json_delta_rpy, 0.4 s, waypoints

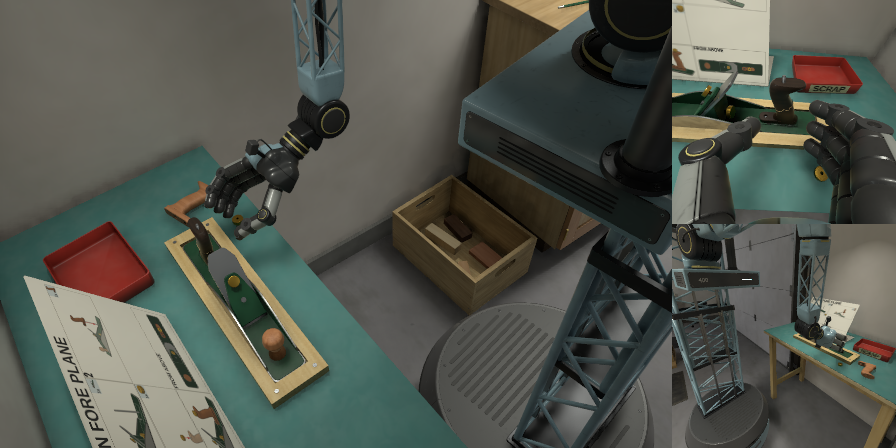R 554 437 108, 11 86 -50, 99 -12 2, 62, tips 0 -44 176, 30 41 178, 0 41 178, -30 41 178. Base. Camera -190 749 923, 53 -41 -75, -68 -73 -8

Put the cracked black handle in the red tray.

{"arm": {"position": {"x": 7.3, "y": 54.3, "z": -29.3}, "rotation": {"roll": 2.2, "pitch": 0.9, "yaw": 0.0}, "thumb": {"thumb_x": 0.0, "thumb_y": 0.1, "thumb_z": 0.1}, "index": {"index_x": 0.0, "index_y": 0.1, "index_z": -0.1}, "middle": {"middle_x": 0.0, "middle_y": -0.1, "middle_z": 0.8}, "ring": {"ring_x": 0.0, "ring_y": 0.2, "ring_z": 0.8}}}
